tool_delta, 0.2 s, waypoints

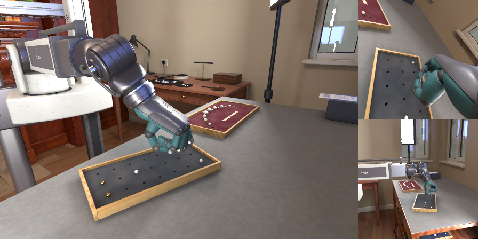R -23 234 418, -5 100 1, 100 6 -7, 0, tips 18 38 104, 19 55 103, 7 34 78, -8 29 71, -17 31 63. Camera 282, -1 34 94, 100 2 0

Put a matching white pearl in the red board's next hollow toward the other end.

R545522497500499488500t500503498i501497499m500500500r500500499l501500501
